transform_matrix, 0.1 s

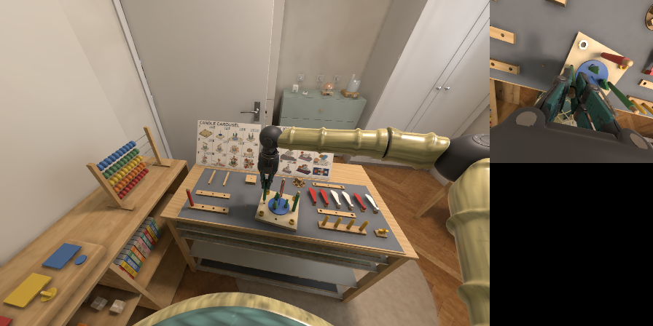R 668 81 179, 0 0 -100, 12 -99 0, 10. Base. Camera 133 24 700, 76 22 -61, 28 -96 0
matrix: 0.993 0.117 0.001 0.668 0.117 -0.993 -0.002 0.081 0.001 0.002 -1.000 0.179; gripper: 0.010
base: 0.000 0.000 0.000

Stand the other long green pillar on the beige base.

matrix: 0.993 0.117 -0.007 0.668 0.117 -0.993 -0.004 0.081 -0.007 0.003 -1.000 0.170; gripper: 0.007
